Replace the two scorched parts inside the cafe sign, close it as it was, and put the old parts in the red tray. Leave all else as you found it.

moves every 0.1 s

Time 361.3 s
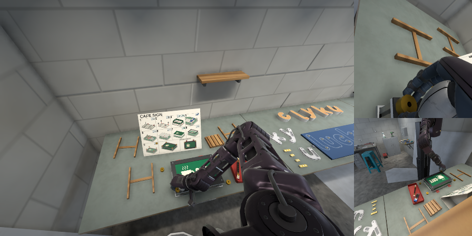C542 R503675305499600500408499540019t510520605i520552606m505552605r492536547l482535543e565581315 E472542

R500500498500557499500t506515496
R498501497501555499500t504511497i499496498m500497498
R498501497501539500500t501503499i500498499m500498499
Rt499498500i500499500m500501500
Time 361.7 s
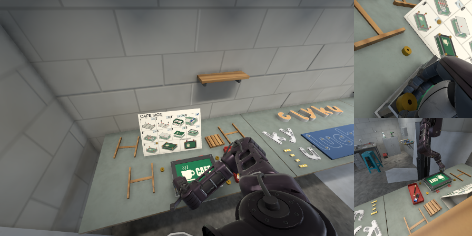C542 R504675305500600500462500592020t511522604i520555606m505555605r492536547l482535543e565594308 E472542

R497500498500484500500t499495500i500502500m500502500
R497500498500457500500t499494500i499504500m500504500e511476510
R499500499500443500500t501496500i499506499m500504499r500500501l500498502
R500500499500440500500t502500500i500504499r500498505l500499502
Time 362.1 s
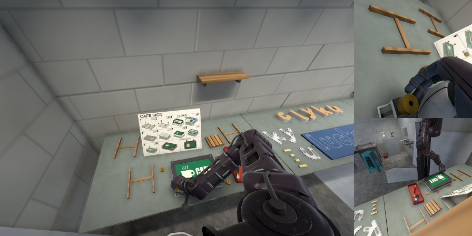C542 R504675305500600500416500555030t510517604i519559606m505559605r492536548l482534544e568587311 E472542

R499500499500440500500t502502500i500501500m501501500r500499504l500498504
R498499499500440500500
R498499499500440500500r500498503
R499499499500440500500t501501500r500498503l500500501
